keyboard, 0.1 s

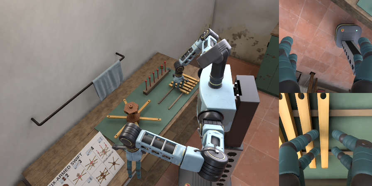R 173 1349 1293, 0 100 0, -64 0 -77, 23, tips 19 -20 131, 19 19 131, -19 20 131, -19 -19 131. L -115 921 448, 0 100 0, 17 0 99, 112, tips 19 66 131, 19 -66 131, -19 -66 131, -19 66 131. Base. Camera 1404, -8 73 68, 99 11 0

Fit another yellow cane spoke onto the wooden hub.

R> f4 x6 thumb 0 5 0 index 0 -5 0 middle 0 -4 0 ring 0 5 0
